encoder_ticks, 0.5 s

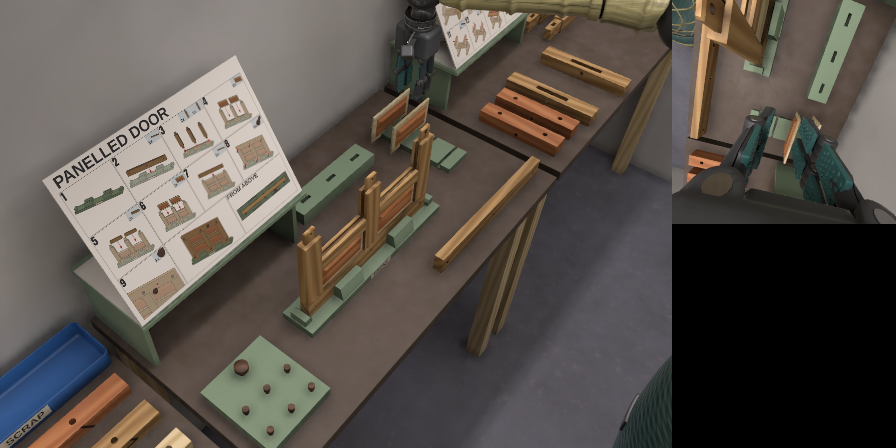R joints 126 45 51 76 -63 -85 -65, 860 -426 262, 1 1 -100, 100 -6 1, 34. Torso joints 562. Camera 285 661 1187, 38 -54 -75, -81 -58 0
3478,2561,2631,2911,1326,1084,1307,34,562

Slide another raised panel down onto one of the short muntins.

3389,2565,2620,2775,1313,1128,1180,34,562
